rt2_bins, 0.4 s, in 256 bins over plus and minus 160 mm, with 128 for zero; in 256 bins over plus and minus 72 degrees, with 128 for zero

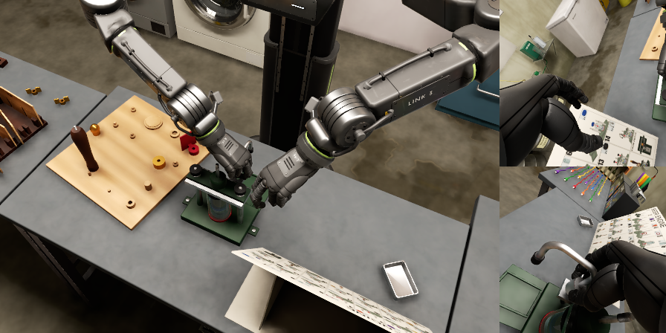R 448 69 173, -7 1 -100, 10 100 0, 13, tips 13 24 104, 21 49 105, 5 51 105, -9 36 47, -18 35 43. L 558 205 321, 0 0 -100, -76 64 0, 50, tips 12 -8 104, 20 -70 106, 5 -71 105, -8 -34 56, -18 -33 50. Base. Camera 964 340 985, -53 -25 -81, -45 89 2

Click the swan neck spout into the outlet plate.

0 128 129 136 128 128 128 255 128 128 128 128 128 128 128 128 128 128 128 128 128 128 128 128 128 128 128 128 128 98 128 128 128 128 128 128 128 128 128 128 128 128 128 128 128 128 128 128
